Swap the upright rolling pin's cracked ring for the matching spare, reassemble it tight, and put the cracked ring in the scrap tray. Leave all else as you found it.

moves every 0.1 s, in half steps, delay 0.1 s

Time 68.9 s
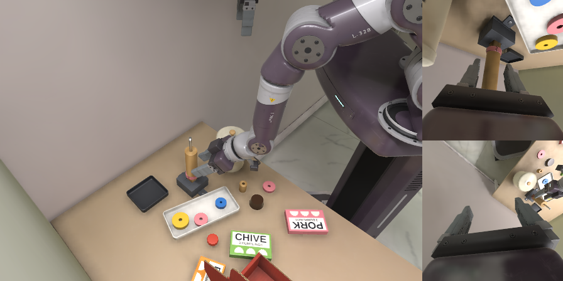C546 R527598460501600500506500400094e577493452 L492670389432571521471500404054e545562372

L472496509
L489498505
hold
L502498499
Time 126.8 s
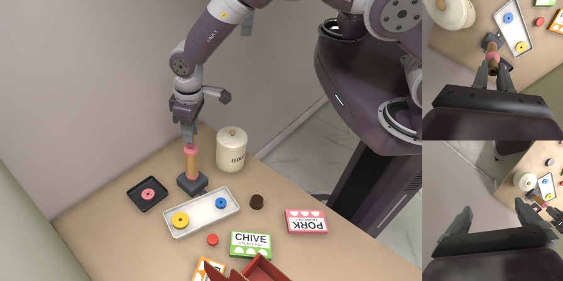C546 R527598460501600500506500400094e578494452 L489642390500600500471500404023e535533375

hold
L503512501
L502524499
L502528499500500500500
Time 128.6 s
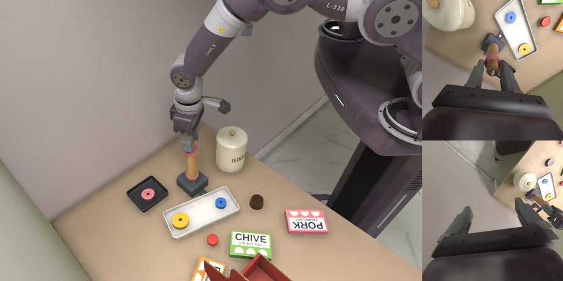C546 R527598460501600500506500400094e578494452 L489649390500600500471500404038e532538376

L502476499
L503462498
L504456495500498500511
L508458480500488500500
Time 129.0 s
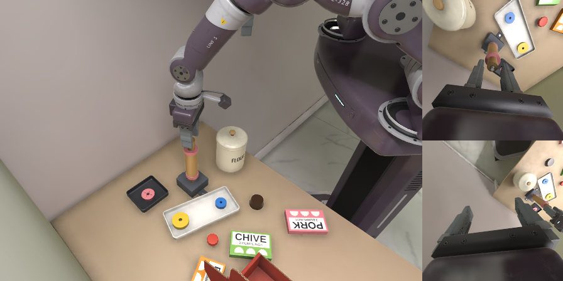C546 R527598460501600500506500400094e578494452 L489645390500600500471500404038e534535375

L515466461500478500500
L521484442499470498500
L523498434499464498500
L522510437500462500500
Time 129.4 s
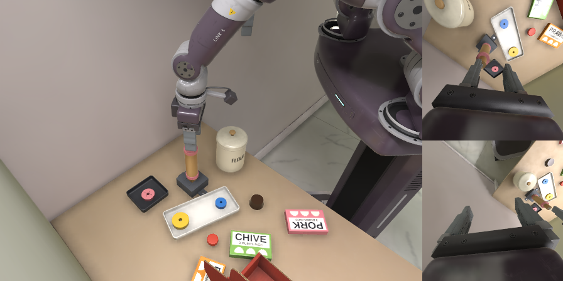C546 R527598460501600500506500400094e578494452 L492638381500600500488500401049e537528371

L521514445500462500500
L518516452500462500500
L516516456500462500500
L515518458500462500500
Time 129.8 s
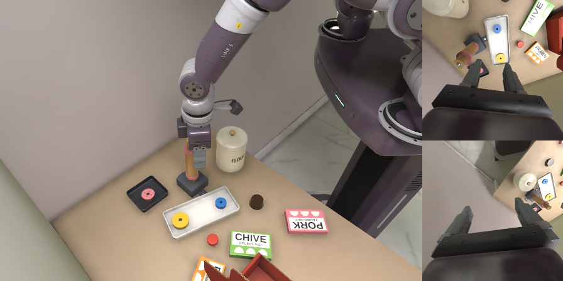C546 R527598460501600500506500400094e578494452 L495641369500600501516501401049e537527364

L513518462500462500500
L513520465500462500500
L514520467499462498500
L513520469500462500500
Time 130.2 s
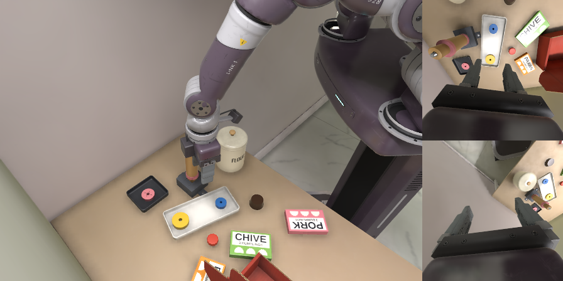C546 R527598460501600500506500400094e578494452 L498646362500600501542501409049e536529359

L511520471498462501500
L511522471498464501500
L511524471500464500500
L510526472500462500500
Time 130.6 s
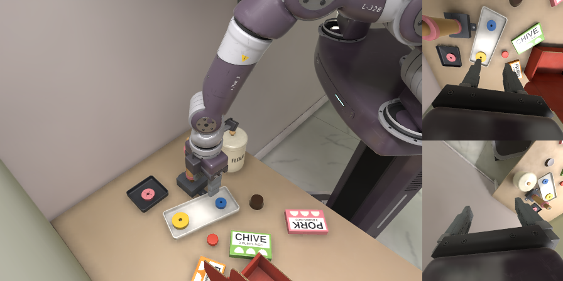C546 R527598460501600500506500400094e578494452 L500651355500600500565500424049e534532355

Re498502501 L509526474500462500500e485516481
L509528474500462500500
L511530473500462500500
L509534474498462501500
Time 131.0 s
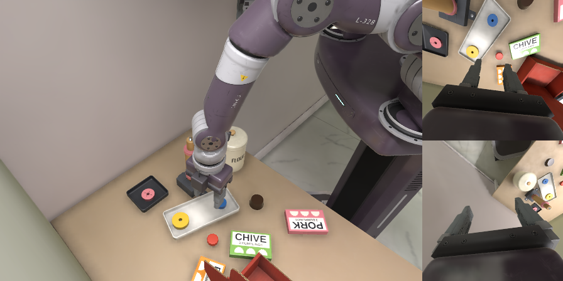C546 R527598460501600500506500400094e578494452 L502657350500600501584500445049e532535351

L510536476498462501500
L509540477500462500500
L509546477500462500500
L507554478500464500500
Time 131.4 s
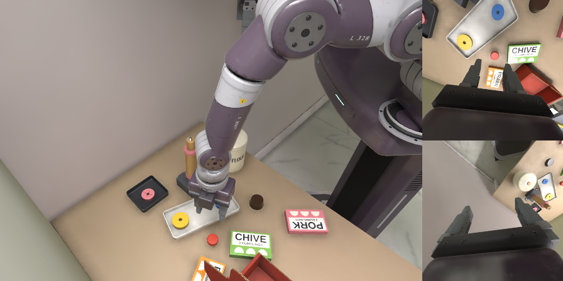C546 R527598460501600500506500400094e578494452 L503665345501600500596500470049e530542347

L508560480499464503500
L507566486499464503500
L504566492500468500500
L502556496500480500500
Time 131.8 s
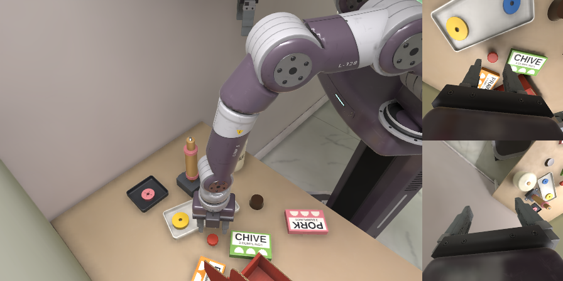C546 R527597460501600500506500400094e578494452 L504679341500600500600500496049e527553344

L502542499498490501500
L502522499
hold
hold
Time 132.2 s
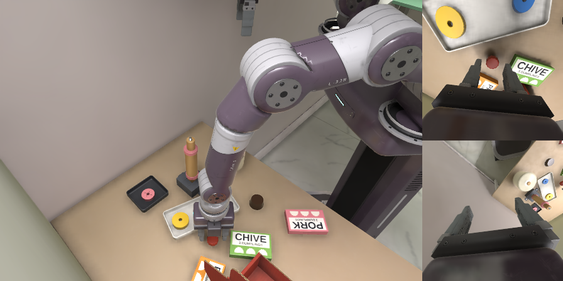C546 R527598460501600500506500400094e578494452 L504686341500600500600500504049e526562344

hold
L501514502
L501530502
L503532501
L502524499501500502500
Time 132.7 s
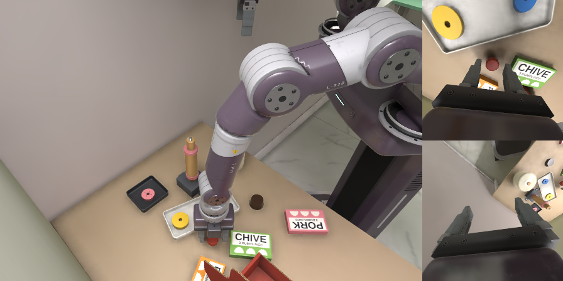C546 R527598460501600500506500400094e578494452 L504689341500600500600500503049e526566344

L500512500
hold
hold
L502498499500500500474
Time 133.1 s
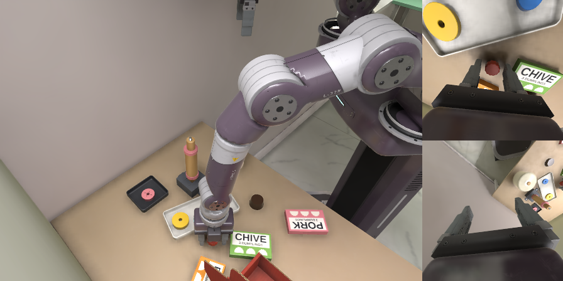C546 R527598460501600500506500400094e578494452 L504693341500600500600500504049e526569343

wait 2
L501498502
hold
L501498502500500500492
hold
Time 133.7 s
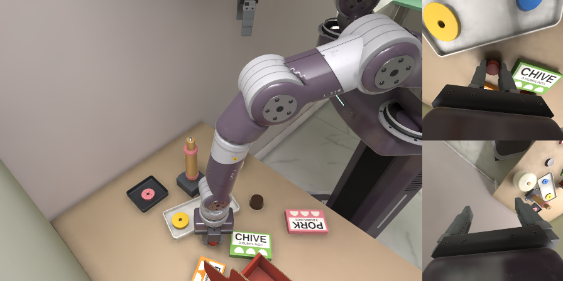C546 R527598460501600500506500400094e578494452 L504693341500600500600500504029e526569343

hold
L502478499500498500500
L501454502500494500500
L500426507500484500500
L497408514500476500500
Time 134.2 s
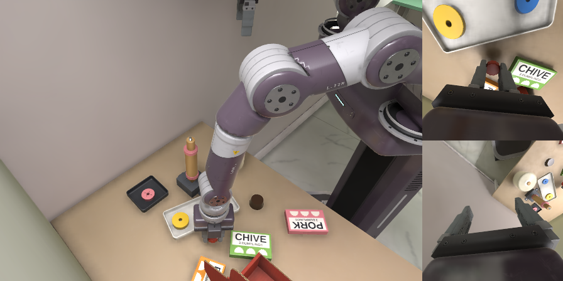C546 R527598459501600500506500400094e578494452 L504687341500600500600500507029e526565343

L494398523500470500500
L492398532501466497500
L489406541501464497500
L489420544502462499500
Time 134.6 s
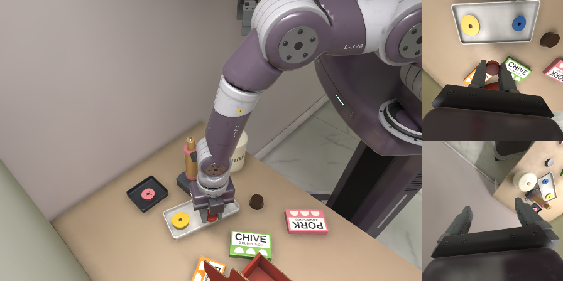C546 R527598460501600500506500400094e578494452 L503666346500600500596500528029e529546347

L487430545500462500500
L485436549500462500500
L484440552502462499500
L485442556502462499500
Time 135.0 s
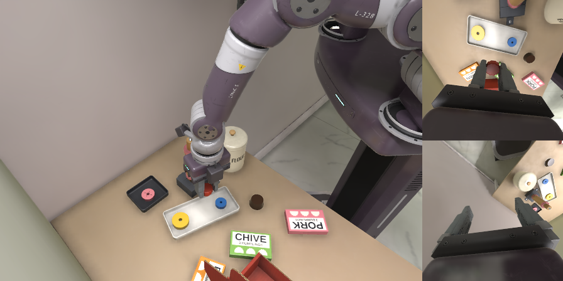C546 R527598460501600500506500400094e578494452 L499652356499600500584501554029e532534355

L481444561500462500500
L478444571500462500500
L474446580502464499500
L473450588502466499500
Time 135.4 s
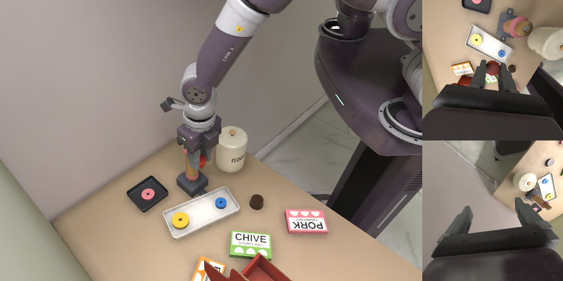C546 R527598460501600500506500400094e578494452 L495640370500600500567500575029e536527363

L473460586500472500500
L476474579501478502500
L484494554501486502500
L492508527
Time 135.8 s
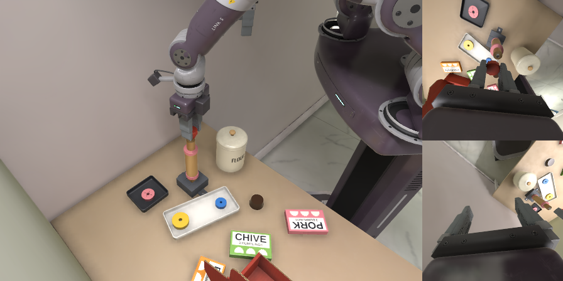C546 R527598460501600500506500400094e578494452 L490634387500600500552500586029e537526372

L498516508503498501500
L502516499
L502510496
hold
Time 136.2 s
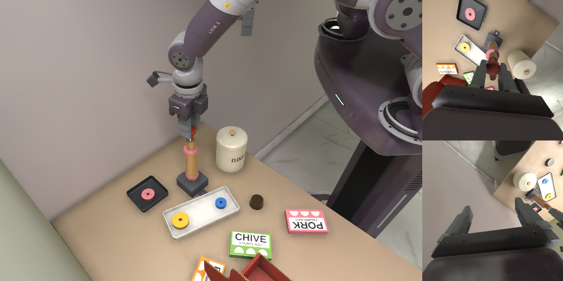C546 R527598460501600500506500400094e578494452 L489637389500600501550499587029e536529375

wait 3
L503500501
L503506501
L503508501
L501506502498500501500
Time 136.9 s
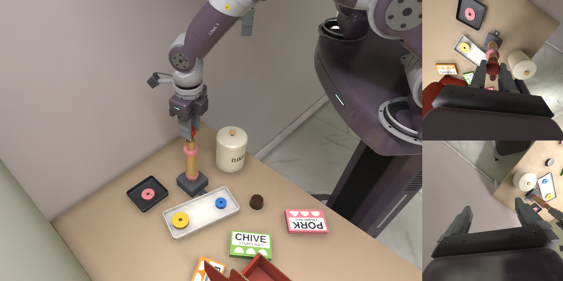C546 R527598460501600500506500400094e578494452 L489638390500600501550500587029e536530375

L501506502
L502506499
L503506498
L502504499
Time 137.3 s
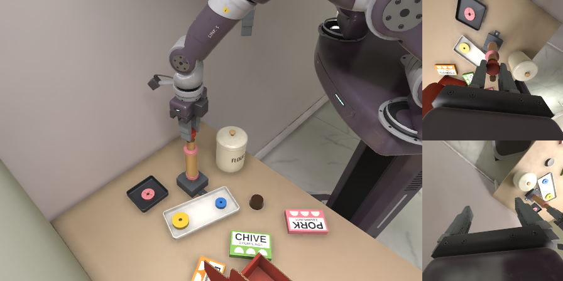C546 R527598460501600500506500400094e578494452 L489639390499600500550500587029e535531375

L502504499
L502504499
L502498499
hold
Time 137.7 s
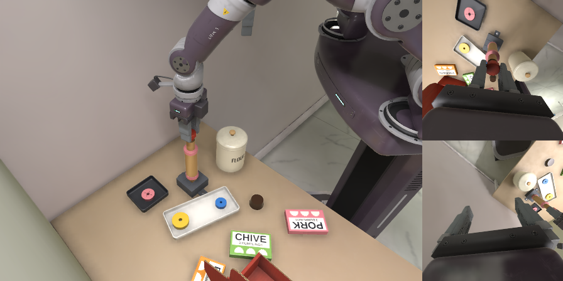C546 R527598460501600500506500400094e578494452 L489640390500600500550500587029e535532375

hold
hold
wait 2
L502498499500504500500
L502498499500522500500
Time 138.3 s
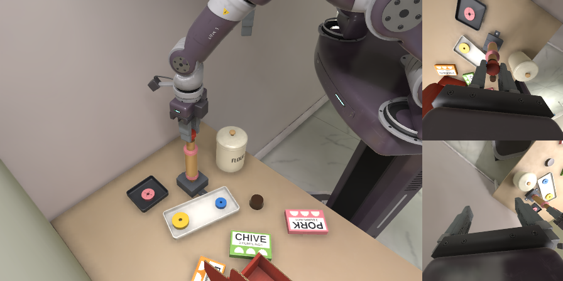C546 R527598460501600500506500400094e578494452 L489640390500600500550500587029e535532375

L502498499500544500500
L502498499500572500500
L502498499500594500500
L502498499500606500500
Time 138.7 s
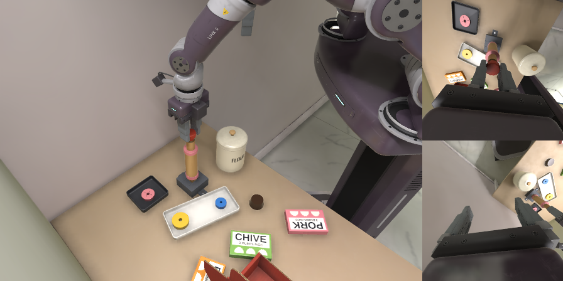C546 R527598460501600500506500400094e578494452 L489640390500600500574500568029e535532375

L502498499500608500500
L502498499500608500500
L503498498500608500500
L503498498500608500500
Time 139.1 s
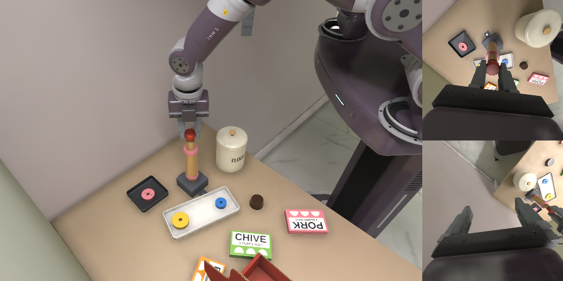C546 R527598460501600500506500400094e578494452 L489640390500600500600500497029e535532375

L502498499500608500500
L503500501498608501500
L503500501498608501500
L502500499500608500500
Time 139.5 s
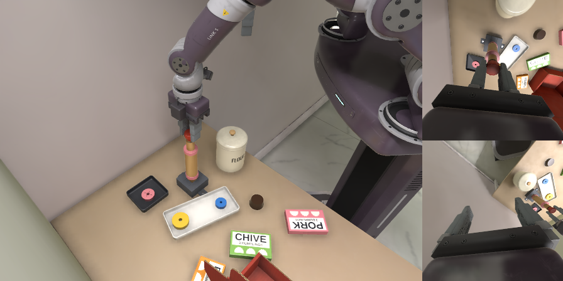C546 R527598460501600500506500400094e578494452 L489640390500600500569500428029e535532375

L502500499500608500500
L502500499500608500500
L502500499500610500500
L502500499500610500500
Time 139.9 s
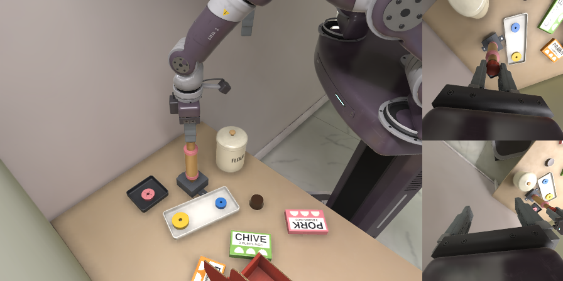C546 R527598460501600500506500400094e578494452 L489640390500600500499500400029e535532375

L502500499500608500500
L502500499500608500500
L502500499500606500500
L502500499500608500500
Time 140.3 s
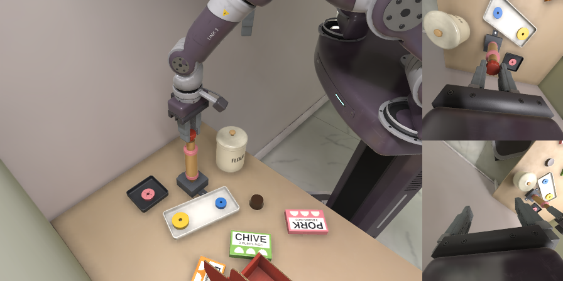C546 R527598460501600500506500400094e578494452 L489640390500600500428500431029e535532375

L503500501500608500500
L503500501500608500500
L502500499500608500500
L502500499500608500500
